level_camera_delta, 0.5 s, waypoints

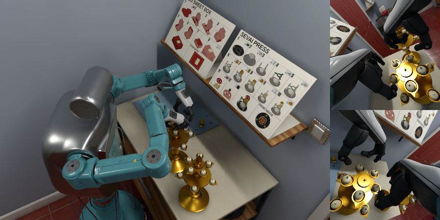R 46 997 872, 2 99 13, 99 -1 -11, 30, tips 15 15 107, 16 78 107, 6 43 74. L 84 997 958, -8 99 -9, -74 0 67, 48, tips 18 -6 119, 17 -93 122, 5 -46 98. Base. Camera 1347, 0 71 71, 100 1 0

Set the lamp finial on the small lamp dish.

R500501500500500500501t500500500i500500500m500500500 L500501500500500500548t498518503i507487501m501440527 B500500500
